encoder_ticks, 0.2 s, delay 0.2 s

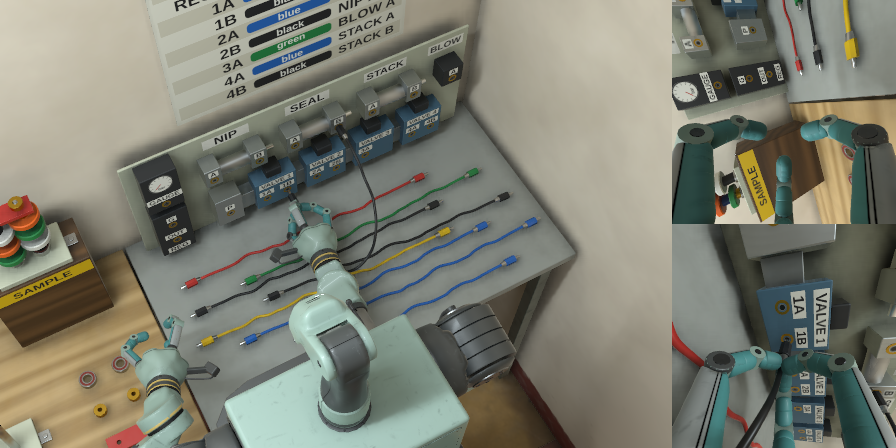R joints 10 -5 2 71 66 7 -36, 635 -212 71, 99 -10 -14, 4 -62 79, 1, tips 0 -12 135, 5 3 131, -8 4 133. L joints -2 35 -36 124 -1 -53 81, 465 163 139, 87 -24 -42, -48 -23 -85, 41, tips 0 29 132, 25 -14 133, -25 -14 133. Torso joints 509. Base. Camera -334 193 1761, 45 -23 -86, -47 -89 -1
2158,1994,2073,2858,2796,2122,1642,1,0,-12,135,5,3,131,-8,4,133,2031,2451,1635,3458,2042,1440,2970,41,0,29,132,25,-14,133,-25,-14,133,509,0,0,2048

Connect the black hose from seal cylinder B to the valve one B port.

2166,2003,2063,2844,2795,2133,1650,10,0,7,119,-14,-8,113,14,-8,111,2031,2451,1635,3458,2042,1440,2970,42,0,29,132,26,-14,133,-25,-14,133,509,0,0,2048
